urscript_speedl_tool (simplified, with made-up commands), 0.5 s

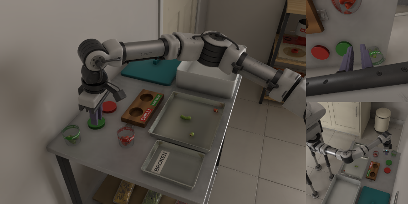R -178 538 605, -11 99 5, -28 1 -96, 17. Base. Camera 616, -1 62 79, 100 1 0

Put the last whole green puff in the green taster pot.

speedl(in_tool([0.244, -0.150, -0.024, 0.00, 0.12, -0.04]), a=5)
rq_move(216)
set_base([0.000, 0.000, 0.000])
